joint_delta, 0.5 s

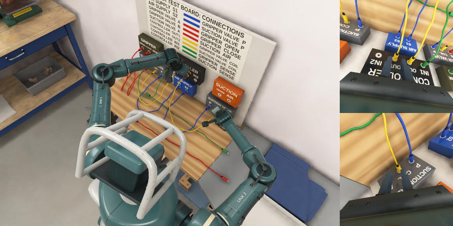R joints 87 11 -99 72 -113 46 -94, 628 56 104, 53 37 -76, 9 87 48, 24. L joints 116 44 -115 78 92 -64 35, 635 307 240, 48 3 -88, -4 100 1, 24. Torso joints 405. Base. Camera -76 -231 1105, 44 39 -81, 65 -76 -1

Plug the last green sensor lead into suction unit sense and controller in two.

R537478467577419698771500 L540511466614418431795500 B500500500
